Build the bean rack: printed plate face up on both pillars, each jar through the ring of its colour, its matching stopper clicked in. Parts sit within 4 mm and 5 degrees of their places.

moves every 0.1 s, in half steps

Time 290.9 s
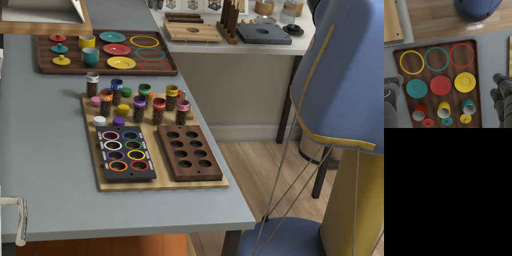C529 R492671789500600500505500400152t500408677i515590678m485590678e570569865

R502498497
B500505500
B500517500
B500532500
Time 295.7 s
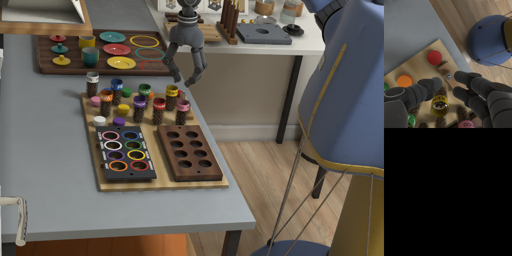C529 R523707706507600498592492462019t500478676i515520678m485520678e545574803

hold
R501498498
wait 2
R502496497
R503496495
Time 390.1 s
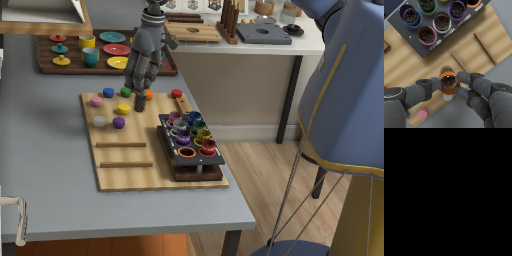C529 R495688645496600494453493412025t500475676i515524678m485523678e527577753

R582464423e509482443
R579468424e509486443
R579472424e510490438
R580482422e509492435
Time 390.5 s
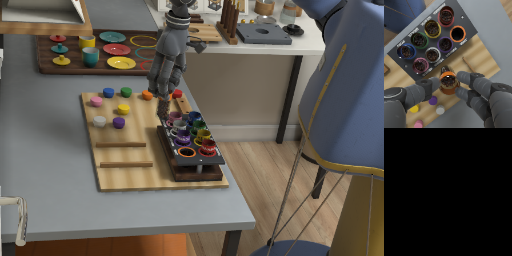C529 R510682631496600494453493412025t500475676i515524678m485523678e530572740

R580492422e507498431
R573514429e500510434
R561532443e492522443
R538540463e487526464
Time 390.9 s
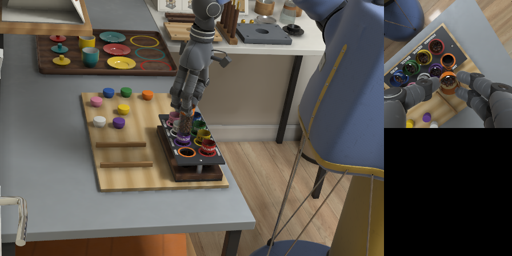C529 R526684614496600494453493412025t500475676i515524678m485523678e531573726

R519538484e484526481
R508524496e486520495
Re493510500
hold
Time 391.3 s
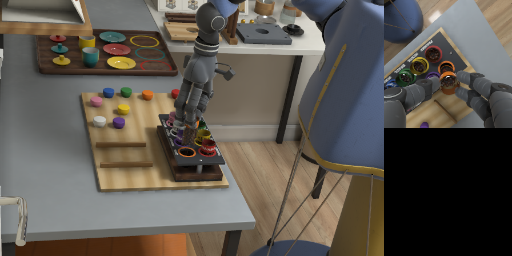C529 R529689612496600494453493412025t500475676i515524678m485523678e529576723

hold
R501510498
R501524498
R502532497
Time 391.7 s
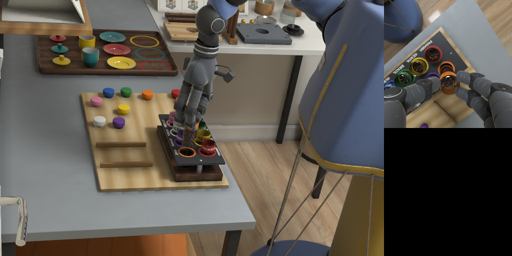C529 R529692612496600494453493412025t500475676i515524678m485523678e528578723

R504532498t500513496i500488496
R504538498e487522493
R501544498e486526492
R503546500e484528491
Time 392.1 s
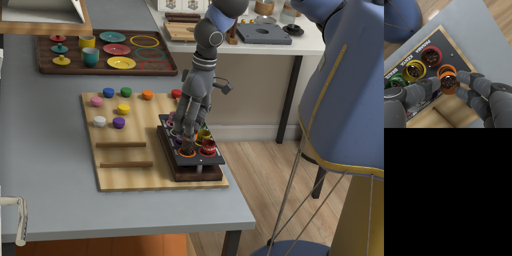C529 R529699612496600494453493412025t500475676i515524678m485523678e526582721

R501542498e485528494
R503530500e488522496
R503518500e491516499
R503508500e493508503
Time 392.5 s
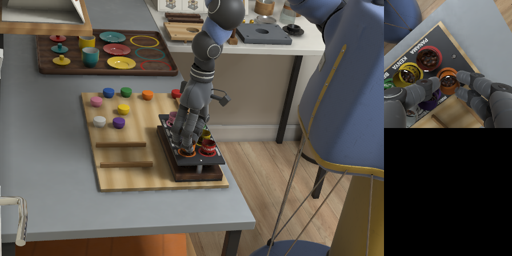C529 R529707612496600494453493412025t500475676i515524678m485523678e523586720

hold
hold
hold
R501496498t500507498i500494498m500495499
Rt500499500i500499500m500499500
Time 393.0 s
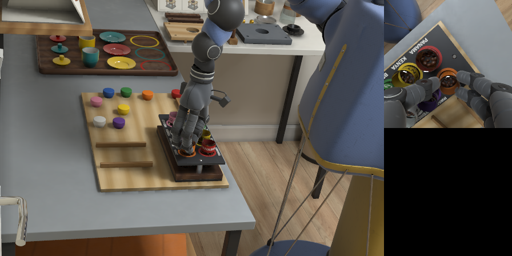C529 R529708612496600494453493412026t500475676i515524678m485523678e523586720

Rt500499500i500502500m500502500
R503494500t500498500i500503500m500503500
R503482500t500497500i500504500m500504500
R500470500t500496500i500505500m500505500
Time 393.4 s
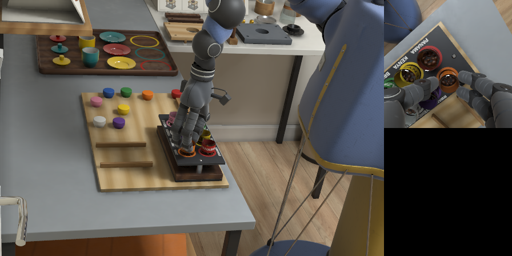C529 R529706612496600494453493412033t500471676i515527678m485527678e524586720

R491456506500504500500t500496500
R477450515500506500500m500503500
R453460535500506500500e504482542
R431478549500506500500e497492552
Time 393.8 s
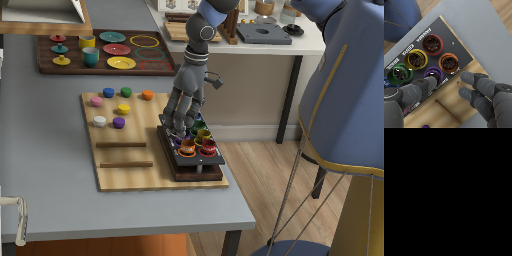C529 R521697617496600494450493414039t500468676i515530678m485530678e525581726

R421492556500506500500e492502556
R417500558501508498500e489510553
R419506558500508500500e488512551
R421510556502506501500
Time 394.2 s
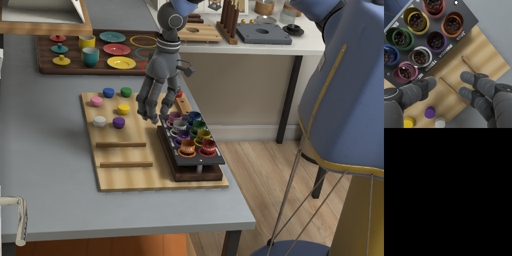C529 R504698630497600494445493417040t500468676i515530678m485530678e523582738

R421514556502506501500
R419518558502508501500
R421522556500508503500e488520538
R423524553500506503500e490520532
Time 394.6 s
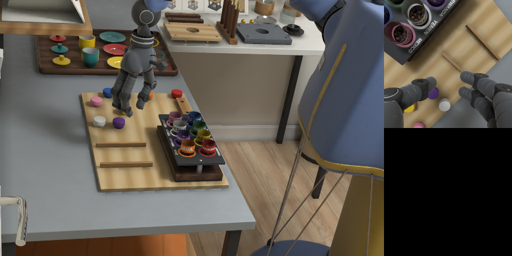C529 R487702642496600494441493420040t500468676i515530678m485530678e521586747

R424528551502506501500e487524528
R424534554502508501500e486530527
R431536549500508503500e485530524
R441534541499506502500e486530520
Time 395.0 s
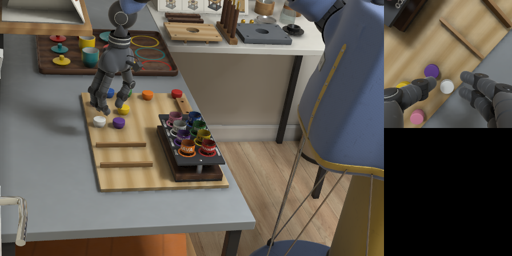C529 R471710654496600495437493423040t500468676i515530678m485530678e519591753

R455530532
R469522522500504503500
R486510510
hold
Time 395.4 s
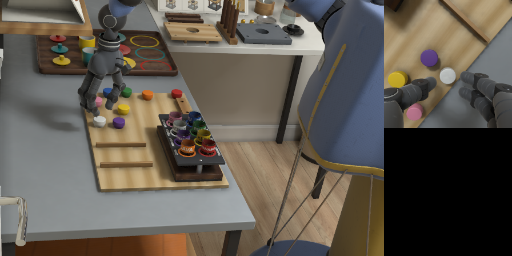C529 R465714658495600494435493424040t500468676i515530678m485530678e517595756

hold
hold
R501518498
R501536498
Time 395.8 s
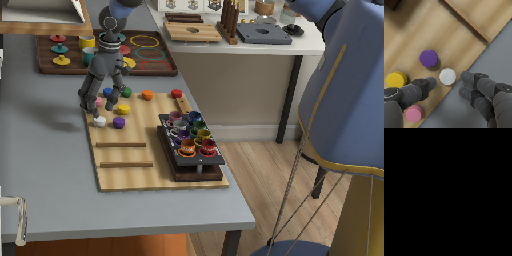C529 R465717658495600495435493424040t500468676i515530678m485530678e517596756

R501544498
R501536498500500500500t500504500i500496500m500496500
R504524498t500505500i500495500m500495500
R504512498
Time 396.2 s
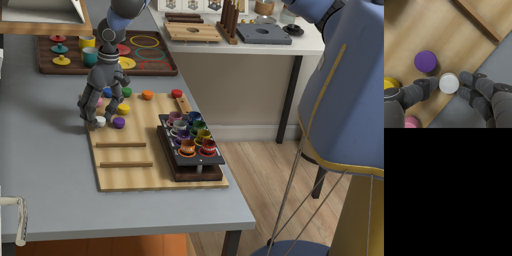C529 R465724658496600495435493424032t500472676i515527678m485527678e514601755

Rt500505500i500495500m500495500
Rt500504500i500495500m500495500
Rt500501500m500495500
Rt500501500i500499500m500499500
Rt500507498i500496499m500496499
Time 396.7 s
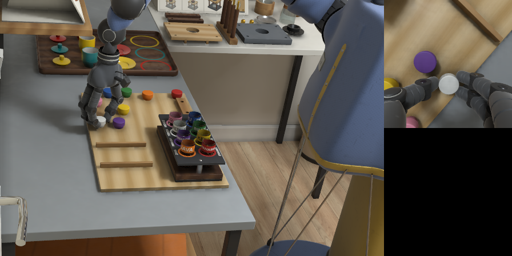C529 R465724658495600495435493424028t500473677i515524678m485524679e514601755

Rt500513495i500492497m500492497
R501496498t500517494i500489496m500488496
R503482500e503490495
R508464496i500488496m500488496e510478497
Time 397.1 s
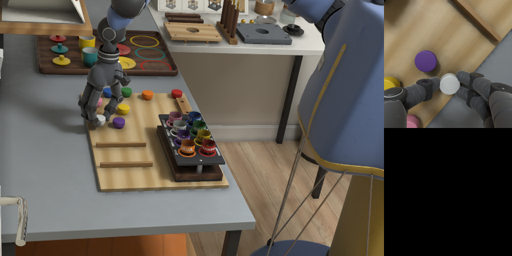C529 R465722658495600495435493424024t500476676i515523678m485523678e514600755

R528452488500502500500
R553448481
R573448473500502500500
R584452469500504500500e515470493
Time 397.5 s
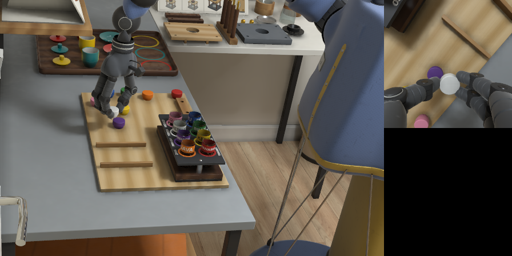C529 R477712653495600494434492425024t500476676i515523678m485522678e517594756

R590454466
R592456465501502498500
R594462464501502498500e511476481
R594464464501504498500e512474479
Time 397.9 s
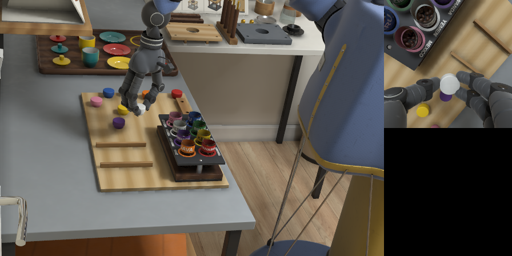C529 R493704647494600495433492426023t500476676i515523678m485522677e521587754

R594464464e511478478
R594466464e509482477
R588472467500502497500e509484477
R581478469500504497500
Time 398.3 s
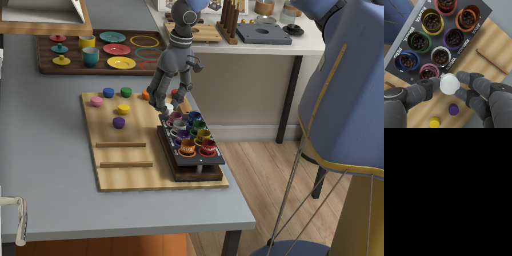C529 R514697639495600495431492428023t500477676i515523678m485521677e524582749

R565488475
R547496482i500487496m500492498
R524500490
hold
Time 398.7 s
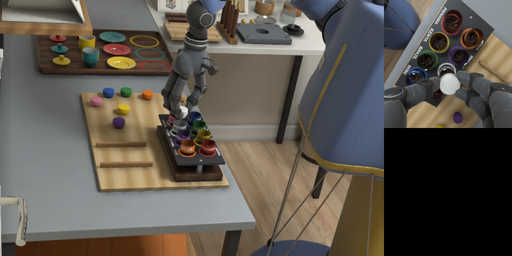C529 R522697636495600495430493429023t500477676i515523678m485521678e524581745

hold
hold
R504510498
R504522498
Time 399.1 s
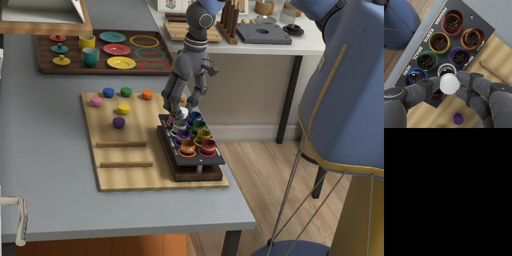C529 R523698636496600495430493428024t500476676i515523678m485522678e524581745

R504528498
R503524500m500489496
R503522500e495510494
R503520500
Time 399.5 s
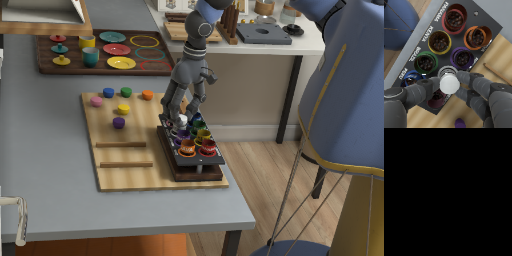C529 R523704636495600495430493428024t500476676i515523678m485522678e522584744

R504518498
R503522500
Ri500489497
hold
hold
